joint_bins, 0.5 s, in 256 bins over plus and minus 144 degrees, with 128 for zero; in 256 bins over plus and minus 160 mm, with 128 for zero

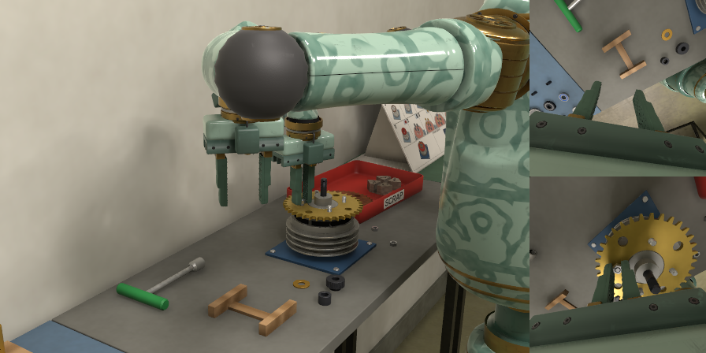R joints 83 6 -95 88 109 -100 141, 418 34 955, 0 0 -100, -45 -89 0, 12. L joints 105 71 -103 128 122 -103 44, 359 305 1052, 0 1 -100, -71 -70 0, 49. Torso joints 389. Base. Camera -196 1081 1402, 53 -79 -32, -83 -56 0

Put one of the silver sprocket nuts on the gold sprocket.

128 128 128 128 128 128 128 63 128 128 128 128 128 128 128 114 128 128 128 128
